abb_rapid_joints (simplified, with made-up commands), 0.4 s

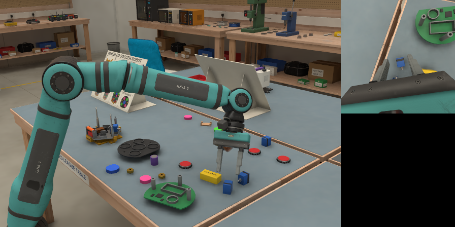R joints 27 16 91 -26 88 -57, 635 -405 85, -41 -29 -87, -57 82 0, 50. Base. Camera -100 -1189 670, 52 78 -34, 82 -57 -4
MoveAbsJ [27.2,16.0,91.0,-26.2,88.1,-57.2], v10, fine, tool0;
g_MoveTo 50.2;
Set_base [0.0,0.0,0.0];

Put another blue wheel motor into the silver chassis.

MoveAbsJ [27.0,16.4,92.9,-26.2,86.0,-56.0], v20, fine, tool0;
Set_base [0.0,0.1,0.0];
